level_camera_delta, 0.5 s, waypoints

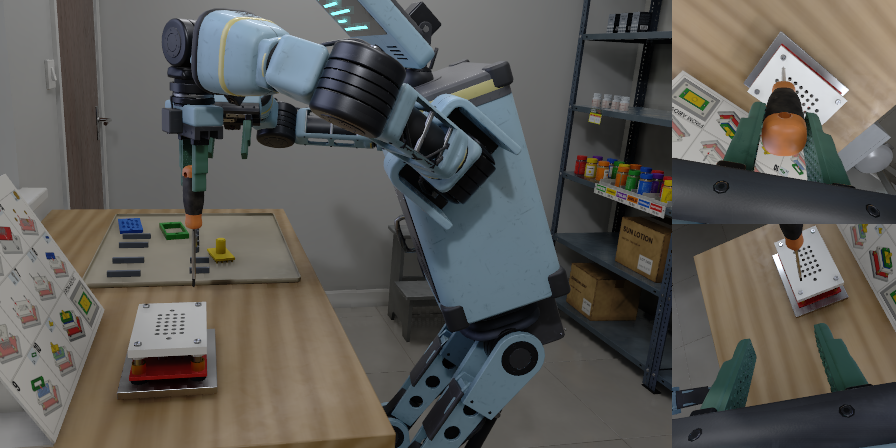R -192 182 1146, 4 74 -67, -100 1 -4, 52. L -215 204 967, -1 100 1, 60 1 -80, 33. Base. Camera 491, 1 26 96, 100 -5 0

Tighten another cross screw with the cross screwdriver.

R500501500500500500500 L490488474501390499468
